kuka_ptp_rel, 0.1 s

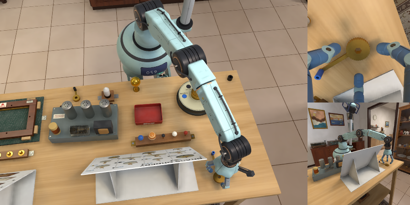R joints -9 64 36 -2 68 80, 681 108 47, 5 0 -100, 33 -94 2, 64, tips 0 -40 146, 35 20 146, -35 20 146. Torso joints 257. Base. Camera 918 -238 1128, -51 14 -85, 26 96 0

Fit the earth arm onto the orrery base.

PTP_REL {A1 -0.05, A2 0.67, A3 -0.72, A4 -0.01, A5 0.07, A6 0.05}
GRIP(64.5)
